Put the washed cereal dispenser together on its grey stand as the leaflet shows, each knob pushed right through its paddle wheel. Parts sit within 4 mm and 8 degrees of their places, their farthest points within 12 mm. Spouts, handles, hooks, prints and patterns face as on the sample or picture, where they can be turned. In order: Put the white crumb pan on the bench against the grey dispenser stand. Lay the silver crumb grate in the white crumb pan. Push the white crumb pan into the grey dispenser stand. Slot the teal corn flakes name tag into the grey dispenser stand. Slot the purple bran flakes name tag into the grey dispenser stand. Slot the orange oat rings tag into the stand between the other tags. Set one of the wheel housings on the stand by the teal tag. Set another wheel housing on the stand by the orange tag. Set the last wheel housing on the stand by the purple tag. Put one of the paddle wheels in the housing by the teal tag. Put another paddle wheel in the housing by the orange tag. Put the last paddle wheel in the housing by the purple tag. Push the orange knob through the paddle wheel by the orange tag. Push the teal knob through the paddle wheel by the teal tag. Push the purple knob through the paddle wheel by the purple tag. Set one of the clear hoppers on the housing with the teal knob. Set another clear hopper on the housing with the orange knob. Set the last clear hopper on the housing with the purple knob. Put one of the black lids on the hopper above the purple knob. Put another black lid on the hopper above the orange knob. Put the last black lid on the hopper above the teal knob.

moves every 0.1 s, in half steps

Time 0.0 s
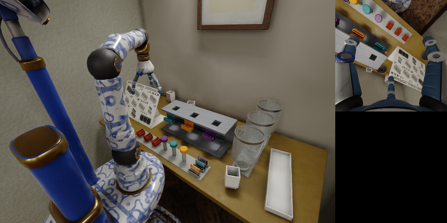C531 R467586456500600500421500561142t500418647i571541647m429541647e449531376

hold
R500496500
R500484500e500486500
R500470500e500468500
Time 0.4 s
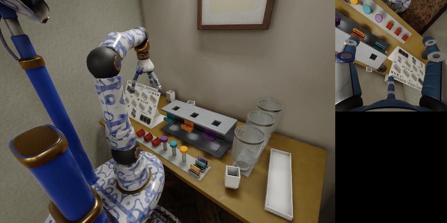C531 R467583456500600500421500561142t500418647i571541647m429541647e449530377

R500460500e500458500
R500450500e500458500
R500450500e500460500
R500456500e500460500
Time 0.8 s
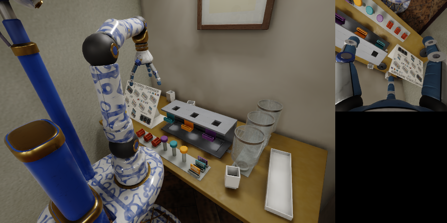C531 R467573456500600500421500561142t500418647i571541647m429541647e450521377

R500460500e500460500
R500460500e500460500
R500460500e500460500
R500460500e500460500
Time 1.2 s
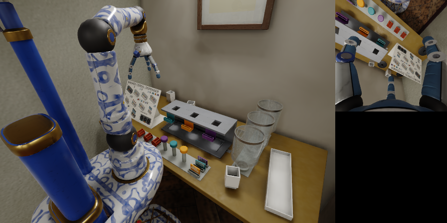C531 R467564456500600500421500561142t500418647i571541647m429541647e450512377

R500460500e500460500
R500460500e500460500
R501462499e500460500
R501468499e500460500
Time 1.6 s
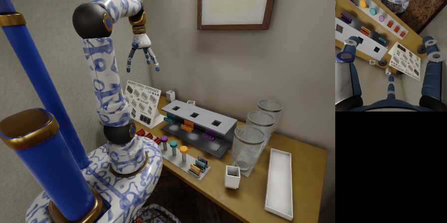C531 R467556455500600500421500561142t500418647i571541647m429541647e450504377

R500480500e499466499
hold
R500498500
hold
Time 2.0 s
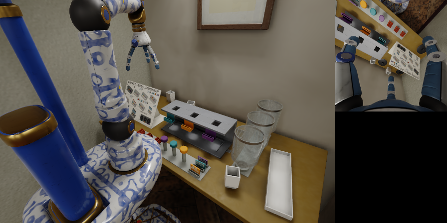C531 R467554456500600500421500561142t500418647i571541647m429541647e449499376

hold
hold
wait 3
R515504490t500505500i495497500m505497500
R534512480499500499500t500511500i491495500m509495500
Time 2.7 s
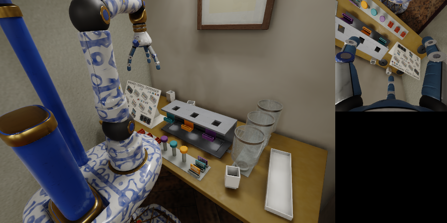C531 R469555454500600500421500561141t500421647i568539647m432539647e449499376

R559520465t500512500i490494500m510494500
R578528456499498496500t500510499i491495499m509495499
R588530449497498494500t500507500i491495500m509495500
R590530447t500505500i490495500m510495500
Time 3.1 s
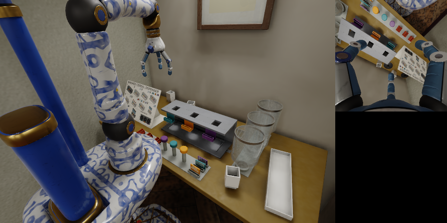C531 R486561444502600498420503560114t500434647i556532647m444532647e449499372

R590532447499498496500t500505500i490494500m510494500
R590532447497498494500t500506500i490494500m510494500
R590532447t500507500i490494500m510494500
R588534449497500494500t500508500i490494500m510494500
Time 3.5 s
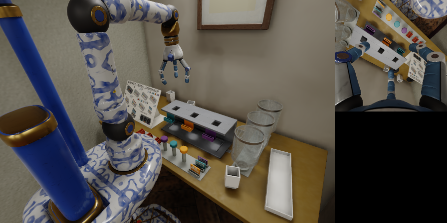C531 R503567434504600497420505559094t500440647i546526647m454526647e450499372

R588536449496500493500t500508500i490494500m510494500
R588536449496498493500t500509500i490494500m510494500
R590536450497498494500t500509500i489494500m511494500
R588536449497498494500t500509500i489494500m511494500
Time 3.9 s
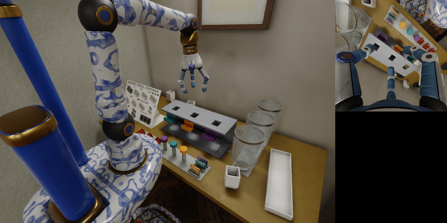C531 R525576421508600495419509558066t500452647i532519647m468519647e455499376

R588536449t500512500i494497500m506497500
R590538450497500494500t500512500i495497500m505497500
R590540450497500494500t500512500i497498500m503498500
R588540449497498494500t500503500i495497499m505497499
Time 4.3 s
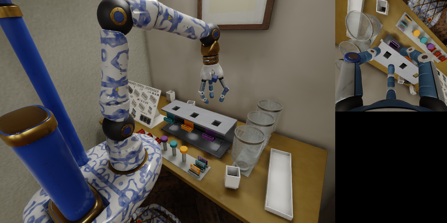C531 R542584411510599493419512558049t500464647i527515647m473516647e464501383

R588540449498498493500t500512496i483490493m517490493
R588540452498498493500t500504500i499500500m501500500
R588542452497500494500t500508498i493496497m507496497
R587542450496500493500t500499502i508505503m492505503
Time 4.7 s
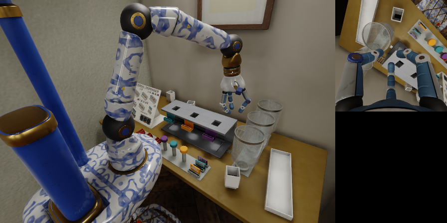C531 R563594398513599491419516556031t500473645i518511644m482511644e477506389

R587544450496498493500i506503502m494503502
R587544450498498493500e570538517
R588546452498498493500
R588546452497498494500
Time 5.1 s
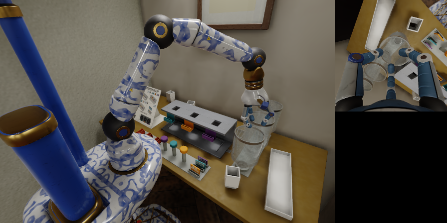C531 R582604387516598489419520555041t500471647i525514647m475514647e492514393

R585548452497498494500
R583552455498500493500
R571556460498500493500
R559558468497498494500
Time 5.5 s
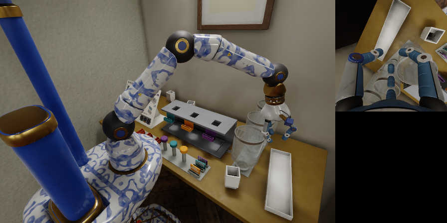C531 R598615377519597487419523554042t500471647i525514647m475514647e508526390

R541546478
R524530490
R508516497
hold
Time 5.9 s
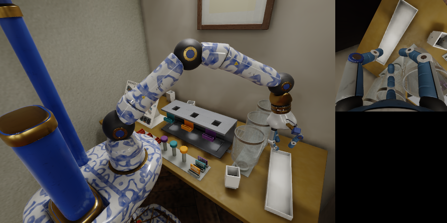C531 R602621374520597487419524553042t500471647i525514647m475514647e513532389

hold
hold
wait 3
R508514497t500506500i496498500m504498500
R517532491499500499500
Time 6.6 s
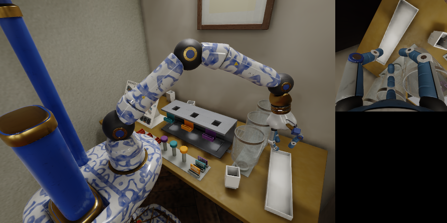C531 R603622374520597487419524553040t500472647i524514647m476514647e514532389

R527556484499498496500t500506500i495497500m505497500
R534576480499498496500t500502500i498499500m502499500
R538588478499498496500t500507498i492495497m508495497
R538594478497498494500t500502500i498499500m502499500e540570496
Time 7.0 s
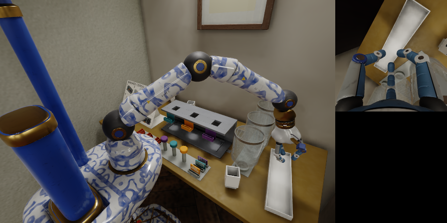C531 R610637370523596486419527552029t500478647i519511646m481511646e522543387

R535594478497498494500t500505498i494497498m506497498
R532594481497498494500t500498501i501501501m499501501
R528588482499498496500
R525576485499498496500
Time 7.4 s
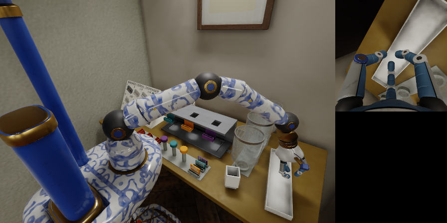C531 R616655366525596484419529550022t500481646i516510646m484510646e529560385

R518554490
R510534493
R506516497
hold
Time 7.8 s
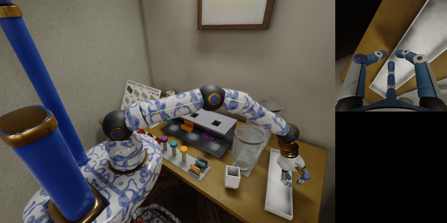C531 R619666364526595484419531549025t500479647i518510646m482510646e531568383

hold
hold
hold
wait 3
R501514501t500505500i497498501m503498501
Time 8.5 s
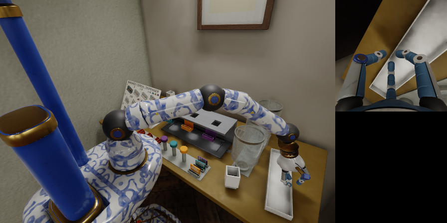C531 R620666364527595484419531549025t500479647i518510646m482510646e531568383

R501530501
R501534501t500506500i496497500m504497500
R499528501t500506500i495497500m505497500
R500516500t500505500i495497500m505497500
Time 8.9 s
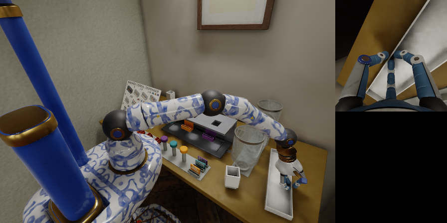C531 R620673364526595484419531549013t500487647i513508647m487508647e532573382

Rt500505500i495497500m505497500
Rt500506500i495497500m505497500
Rt500501499i494497499m506497499
Rt500500499i494496499m506496499
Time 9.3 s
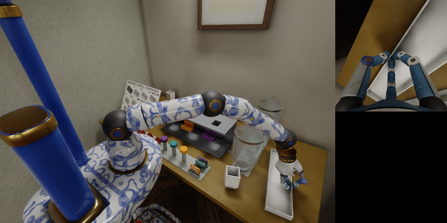C531 R620673364527595484419531549005t500488648i508506648m492506648e532574382

Rt500508497i493495496m507495496
Rt500519490i481488486m519488486
Rt500529482i471483473m529482473
Rt500531479i469481469m531480469
Ri470481470m530481470
R500500500499500499500i470481471m530481471
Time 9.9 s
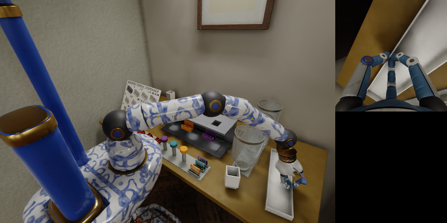C531 R620673364526595484419531549000t500490647i505504646m495504646e532574382

hold
hold
R500482500
R500464500
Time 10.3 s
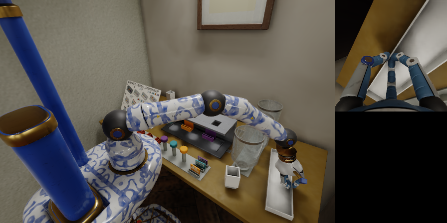C531 R620672364526595484419531549000t500490647i505504646m495504646e532573382

R500452500
R500446500
R496438499
R490428496500504500500e486448512
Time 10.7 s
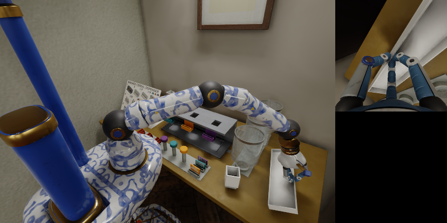C531 R619660364527595484419532549000t500492646i505505646m495505646e530563383

R481414490500514500500t500527481
R473402488501522501500
R466398487501526501500
R462398485501528501500
